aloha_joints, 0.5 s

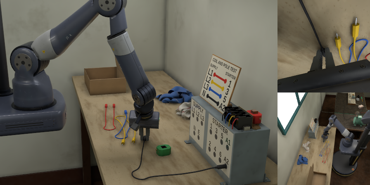R joints 24 60 95 42 34 -130, 468 -91 16, 13 35 -93, -93 37 1, 11. Torso joints 556. Base. Camera 93 -1364 643, 25 91 -32, 97 -26 1
[0.424, 1.042, 1.662, 0.735, 0.596, -2.263, 0.10, 0.556, 0.000, 0.000, 0.000]

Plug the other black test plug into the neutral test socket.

[0.429, 0.904, 1.723, 0.725, 0.611, -2.040, 0.00, 0.556, 0.000, 0.000, 0.000]
